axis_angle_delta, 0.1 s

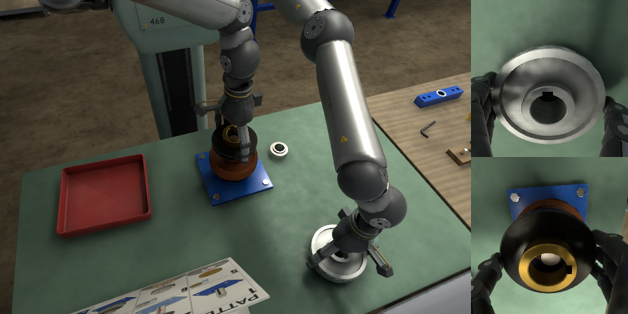R 405 55 154, -1 -1 -100, -100 0 1, 109, tips 0 -65 145, 23 57 147, 0 62 146, -23 56 147. L 720 205 34, -1 0 -100, 1 -100 0, 126, tips 0 74 145, 23 -70 147, 0 -73 146, -23 -75 146. Base. Camera 855 -131 716, -56 24 -80, 35 94 4

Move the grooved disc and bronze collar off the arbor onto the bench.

right position: 0.0 0.1 1.7; rotation: 0.48 -0.79 0.37 0.1; gripper: 9.5; thumb: 0.0 3.3 0.2; index: 0.0 -2.0 0.1; middle: 0.0 -2.1 0.1; ring: 0.0 -2.0 0.1
left position: 0.0 -0.1 0.0; rotation: -0.35 -0.39 -0.85 0.1; thumb: 0.0 0.3 -0.2; index: 0.0 0.5 0.0; middle: 0.0 -0.4 0.0; ring: 0.0 1.0 0.0
base: 0.0 0.0 0.0
